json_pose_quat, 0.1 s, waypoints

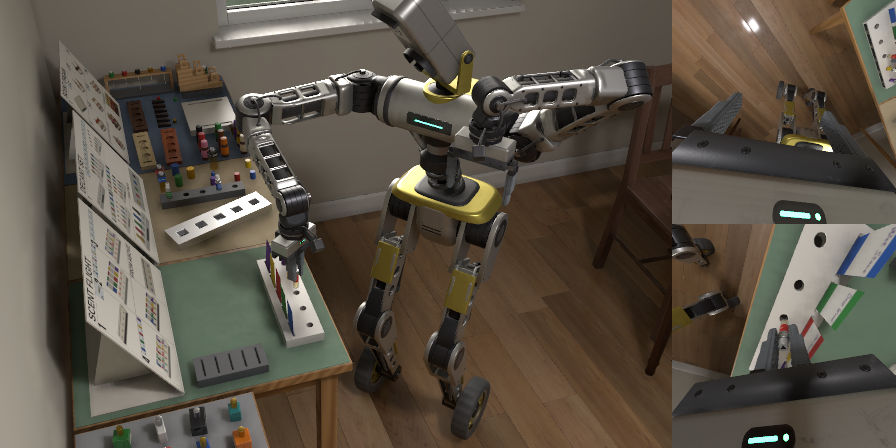R 465 -153 887, 0 0 -100, 100 -6 0, 15. L 337 221 1191, 0 0 -100, 0 -100 0, 110. Base. Camera 1532 627 2015, -68 -43 -60, -53 85 0
{"right": {"position": [0.465, -0.153, 0.887], "rotation": [0.002, -0.727, -0.687, 0.000], "gripper": 0.015}, "left": {"position": [0.337, 0.221, 1.191], "rotation": [0.000, -1.000, -0.001, -0.001], "gripper": 0.110}, "base": [0.000, 0.000, 0.000]}

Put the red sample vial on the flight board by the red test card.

{"right": {"position": [0.464, -0.153, 0.881], "rotation": [0.002, -0.726, -0.688, -0.002], "gripper": 0.000}, "left": {"position": [0.338, 0.221, 1.190]}, "base": [0.000, 0.000, -0.001]}
